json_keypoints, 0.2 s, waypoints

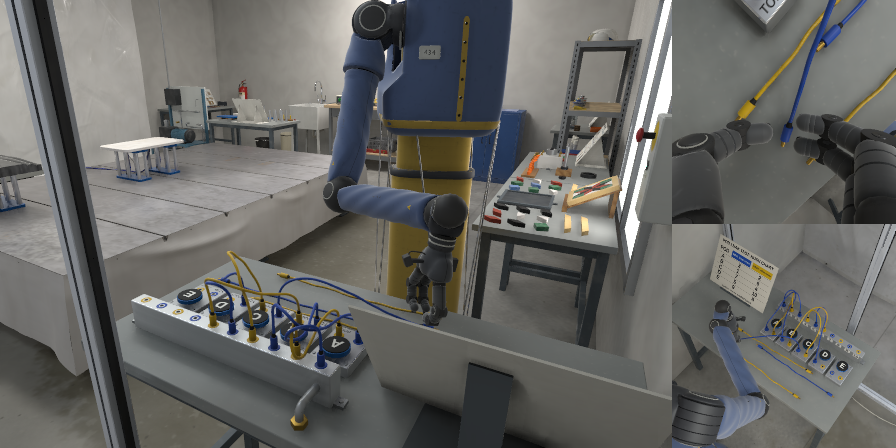R 719 -47 49, 6 -15 -99, -94 -33 0, 25, tips 0 -24 159, 15 23 160, -15 23 160. Base. Camera 1641 -108 605, -93 -15 -34, -16 99 0
{"arm": {"points": [712.3, -28.7, 167.8, 740.0, -39.6, 49.4, 698.0, -54.4, 49.4], "thumb": [0.0, -24.3, 158.7], "index": [15.2, 22.8, 160.1], "middle": [-15.2, 22.8, 159.9]}, "base": [0.0, 0.0, 0.000]}

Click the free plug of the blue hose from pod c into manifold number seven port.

{"arm": {"points": [709.3, -35.4, 154.8, 734.3, -45.3, 35.8, 690.8, -55.5, 35.9], "thumb": [0.0, -23.8, 158.6], "index": [15.2, 22.8, 160.0], "middle": [-15.2, 23.4, 160.0]}}
